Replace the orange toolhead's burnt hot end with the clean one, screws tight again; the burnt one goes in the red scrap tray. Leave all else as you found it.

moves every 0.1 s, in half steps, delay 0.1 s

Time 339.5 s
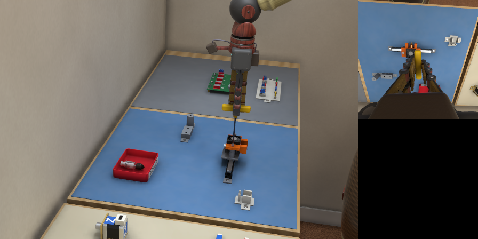C525 R547662616501600499492499400014e642551626

hold
R502500501
hold
R502504501
R503506500500508500500
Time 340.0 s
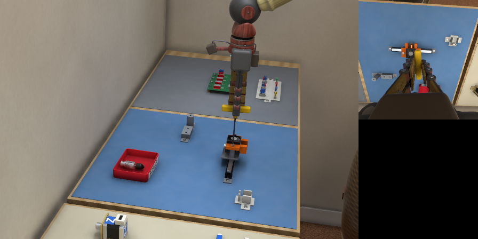C525 R547663616501600499491499400014e642551626

R503504500500548500500
R503500500500592500500
R504500501500616500500
R504500501500620500500
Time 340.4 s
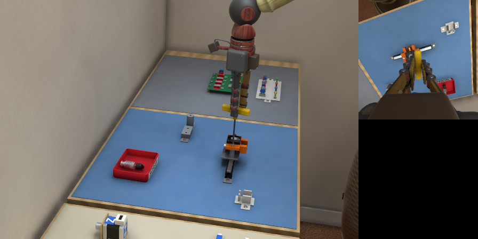C525 R547664616501600499448500414014e642551626

R503500503500620500500
R502500501500620500500
R502500501500620500500
R503500503500620500500
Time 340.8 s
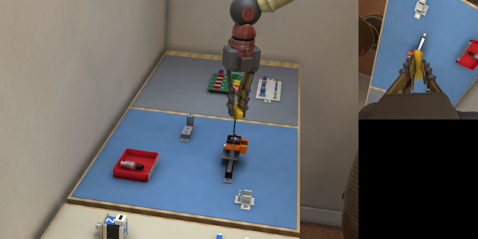C525 R547664616501600499401500486014e642551626

R503500503500620500500
R504500501500622500500
R504500501500622500500
R504500501500620500500
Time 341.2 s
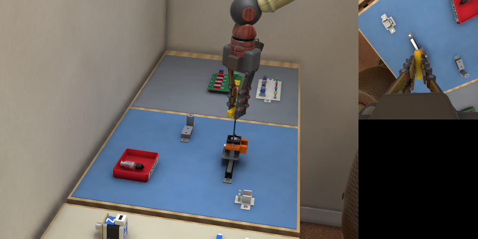C525 R547664616500600499427500568014e642551626

R503500503500620500500
R502500501500620500500
R503500500500620500500
R504500501500620500500
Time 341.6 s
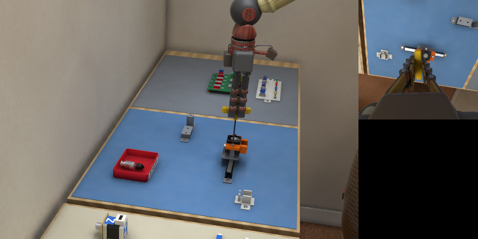C525 R547664616500600500507500600014e642551626

R504500501499620502500
R504500501499620502500
R503500500500620500500
R503500500500620500500
